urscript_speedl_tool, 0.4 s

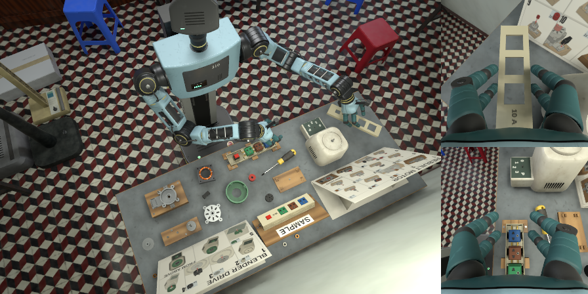R 228 1097 469, 61 75 27, 41 0 -91, 49, tips 19 -33 131, 19 32 131, -19 32 131, -19 -32 131. L 630 1131 553, 58 74 -34, -50 0 -86, 51, tips 19 33 131, 19 -34 131, -19 -35 131, -19 35 131. Base. Camera 2043, -1 94 34, 100 1 0

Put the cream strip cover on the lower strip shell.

speedl(in_tool([0.000, 0.000, 0.000, 0.00, 0.00, 0.00]), a=5) # right
rq_move(143) # right
set_thumb([0.000, 0.000, 0.000]) # right
set_index([0.000, 0.000, 0.000]) # right
set_middle([0.000, 0.000, 0.000]) # right
set_ring([0.000, 0.000, 0.000]) # right
speedl(in_tool([-0.013, -0.019, -0.075, 0.47, 0.00, -0.52]), a=5) # left
rq_move(139) # left
set_thumb([0.000, 0.000, 0.000]) # left
set_index([0.000, 0.000, 0.000]) # left
set_middle([0.000, 0.003, 0.000]) # left
set_ring([0.000, -0.003, 0.000]) # left
set_base([0.000, 0.000, 0.000])
